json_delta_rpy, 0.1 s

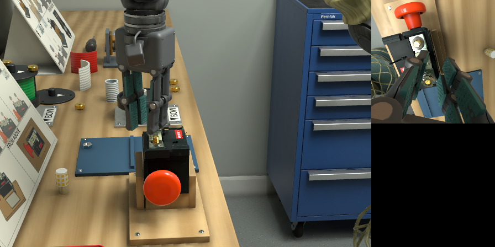R 787 -33 155, 0 0 -100, 58 -82 0, 25. Camera 1192 810 525, -46 -81 -38, -87 49 0

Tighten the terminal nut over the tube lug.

{}
